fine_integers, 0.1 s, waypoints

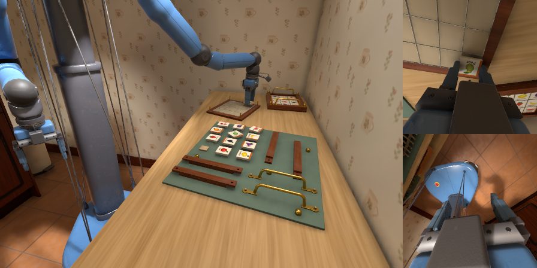R 159 -210 836, 0 0 -100, 0 -100 0, 94. L 181 770 844, 0 -1 -100, -29 96 -1, 47. Base. Camera 945 -206 1233, -69 57 -44, 63 77 0
15937,-21005,83632,31413,4,2,9400,18128,77023,84428,4532,-31068,108,4730,0,0,0

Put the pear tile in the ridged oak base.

15936,-21023,83627,31414,5,3,9400,18224,77070,84398,4380,-31101,113,4470,1,-11,-1
